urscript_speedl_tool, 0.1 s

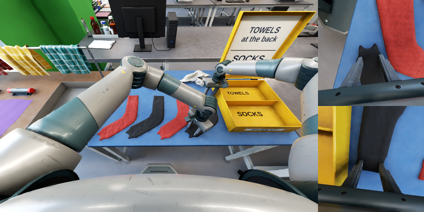R 376 631 537, 0 100 0, -100 0 1, 48. L 211 630 264, 0 100 0, -50 1 87, 48. Base. Head 0 54. Camera 652, 0 82 58, 100 0 0

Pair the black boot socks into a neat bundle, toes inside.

speedl(in_tool([-0.001, 0.000, 0.017, 0.00, 0.00, 0.00]), a=5) # right
rq_move(160) # right
speedl(in_tool([0.000, 0.000, 0.011, 0.00, 0.00, 0.00]), a=5) # left
rq_move(160) # left
set_base([0.000, 0.000, 0.00])
set_head([0.00, 0.00])
